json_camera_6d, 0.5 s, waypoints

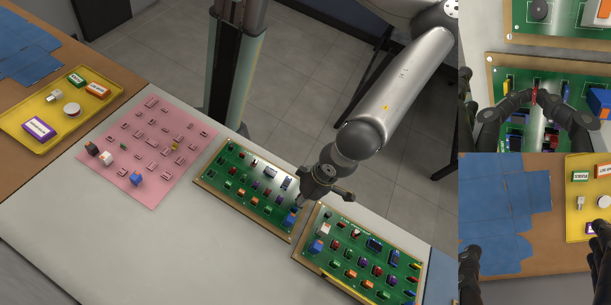R -667 -461 659, -13 53 84, 82 54 -21, 126, tips 0 -75 145, 23 74 147, 0 74 147, -23 74 147. L 205 124 761, -9 47 88, -54 72 -44, 0, tips 0 9 144, 23 -79 145, 0 -6 147, -23 -78 145. Base. Camera 728, 13 -53 -84
{"right": {"position": [-0.667, -0.461, 0.659], "rotation": [0.562, -0.656, 0.504, 0.816, 0.537, -0.212], "gripper": 0.126, "thumb": [0.000, -0.075, 0.145], "index": [0.023, 0.074, 0.147], "middle": [0.000, 0.074, 0.147], "ring": [-0.023, 0.074, 0.147]}, "left": {"position": [0.205, 0.124, 0.761], "rotation": [0.839, 0.511, -0.187, -0.536, 0.720, -0.441], "gripper": 0.000, "thumb": [0.000, 0.009, 0.144], "index": [0.023, -0.079, 0.145], "middle": [0.000, -0.006, 0.147], "ring": [-0.023, -0.078, 0.145]}, "base": [0.000, 0.000, 0.000]}

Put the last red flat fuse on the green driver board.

{"right": {"position": [-0.667, -0.461, 0.658], "rotation": [0.562, -0.656, 0.504, 0.816, 0.537, -0.213], "gripper": 0.126, "thumb": [0.000, -0.075, 0.145], "index": [0.023, 0.074, 0.147], "middle": [0.000, 0.074, 0.147], "ring": [-0.023, 0.074, 0.147]}, "left": {"position": [0.204, 0.129, 0.767], "rotation": [0.847, 0.499, -0.181, -0.527, 0.744, -0.411], "gripper": 0.000, "thumb": [0.000, -0.011, 0.134], "index": [0.023, -0.079, 0.145], "middle": [0.000, 0.026, 0.126], "ring": [-0.023, -0.079, 0.144]}, "base": [0.000, 0.000, 0.000]}
